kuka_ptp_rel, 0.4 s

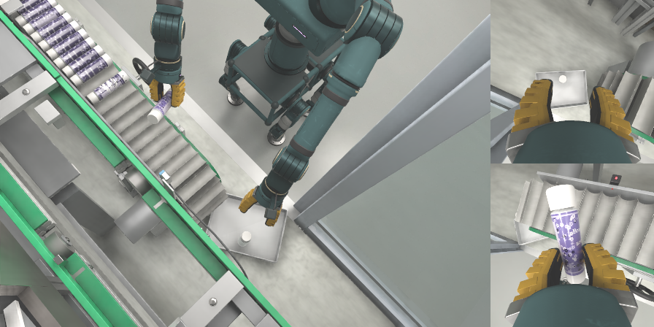R joints -8 53 12 85 -37 24 15, 680 37 402, 39 33 -86, 45 -88 -13, 31. L joints 16 49 -10 77 -13 17 7, 706 427 343, 50 11 -86, 34 -94 8, 54. Torso joints 106. Camera 949 476 1359, -29 -16 -94, -71 69 10

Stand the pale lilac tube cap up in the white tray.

R: PTP_REL {A1 0.86, A2 -1.15, A3 2.31, A4 8.67, A5 -4.77, A6 -16.05, A7 -4.93}
R: GRIP(25.9)
L: PTP_REL {A1 -1.08, A2 -8.11, A3 5.34, A4 0.30, A5 0.61, A6 15.55, A7 2.57}
L: GRIP(52.7)
SET_torso({t1 1.0})
